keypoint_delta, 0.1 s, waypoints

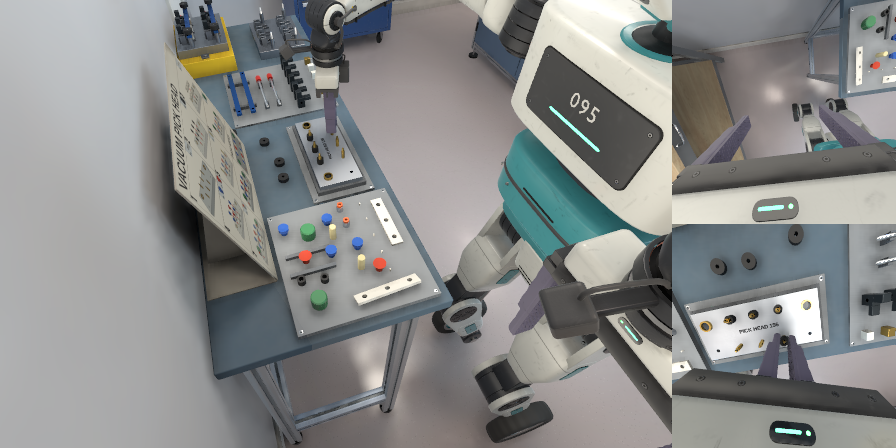R -35 607 794, 0 100 0, 5 0 100, 15. L 204 404 114, 0 100 0, -30 0 95, 128. Base. Camera 653, -3 78 62, 100 4 0

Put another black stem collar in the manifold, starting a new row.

R500511501500499504500499492 L499500500 B500500500
